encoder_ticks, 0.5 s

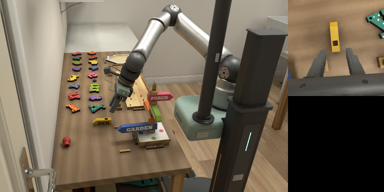R joints -28 63 80 124 -97 58 -107, 72 506 87, 4 41 -91, 100 -9 0, 38. Torso joints 477. Base. Camera -915 607 679, 86 -21 -48, -21 -98 4
1725,2762,2962,3455,948,2712,830,38,477,0,0,2048

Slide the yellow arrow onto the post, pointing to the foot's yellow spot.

1718,2772,2946,3455,926,2707,842,38,477,0,0,2048
